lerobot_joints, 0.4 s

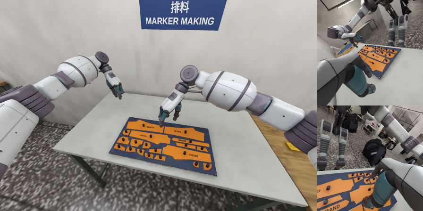R joints 103 28 -77 94 117 -84 -73, 619 45 174, -5 6 -100, -72 69 8, 48, tips 21 11 154, 22 104 155, 9 54 93. L joints 103 46 -67 53 115 -107 -103, 785 423 174, -4 -6 -100, 43 90 -7, 13, tips 21 -35 154, 23 -81 155, 9 -54 92. Torso joints 438. Base. Camera 220 17 603, 76 15 -63, 20 -98 0
{"right_j1.pos": 103.1, "right_j2.pos": 28.3, "right_j3.pos": -76.8, "right_j4.pos": 93.6, "right_j5.pos": 117.4, "right_j6.pos": -84.0, "right_j7.pos": -72.7, "right_grip.pos": 40, "right_thumb_x.pos": 21.3, "right_thumb_y.pos": 11.3, "right_thumb_z.pos": 153.6, "right_index_x.pos": 21.6, "right_index_y.pos": 104.3, "right_index_z.pos": 154.8, "right_middle_x.pos": 8.6, "right_middle_y.pos": 54.5, "right_middle_z.pos": 92.6, "left_j1.pos": 103.1, "left_j2.pos": 46.2, "left_j3.pos": -67.2, "left_j4.pos": 53.3, "left_j5.pos": 114.7, "left_j6.pos": -106.8, "left_j7.pos": -103.0, "left_grip.pos": 11, "left_thumb_x.pos": 21.0, "left_thumb_y.pos": -34.6, "left_thumb_z.pos": 153.5, "left_index_x.pos": 23.3, "left_index_y.pos": -81.2, "left_index_z.pos": 154.9, "left_middle_x.pos": 8.9, "left_middle_y.pos": -54.2, "left_middle_z.pos": 92.5, "t1.pos": 437.7, "forward.pos": 0.0, "left.pos": 0.0, "turn_left.pos": 0.0}

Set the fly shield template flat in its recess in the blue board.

{"right_j1.pos": 103.4, "right_j2.pos": 32.5, "right_j3.pos": -75.8, "right_j4.pos": 88.0, "right_j5.pos": 118.8, "right_j6.pos": -89.9, "right_j7.pos": -80.4, "right_grip.pos": 40, "right_thumb_x.pos": 21.2, "right_thumb_y.pos": 11.0, "right_thumb_z.pos": 153.5, "right_index_x.pos": 21.7, "right_index_y.pos": 104.5, "right_index_z.pos": 154.8, "right_middle_x.pos": 8.6, "right_middle_y.pos": 54.6, "right_middle_z.pos": 92.4, "left_j1.pos": 103.0, "left_j2.pos": 46.1, "left_j3.pos": -67.2, "left_j4.pos": 53.2, "left_j5.pos": 114.7, "left_j6.pos": -106.8, "left_j7.pos": -103.1, "left_grip.pos": 11, "left_thumb_x.pos": 21.0, "left_thumb_y.pos": -34.7, "left_thumb_z.pos": 153.5, "left_index_x.pos": 23.2, "left_index_y.pos": -81.1, "left_index_z.pos": 154.9, "left_middle_x.pos": 8.1, "left_middle_y.pos": -54.3, "left_middle_z.pos": 92.1, "t1.pos": 438.5, "forward.pos": -0.1, "left.pos": 0.0, "turn_left.pos": 0.0}
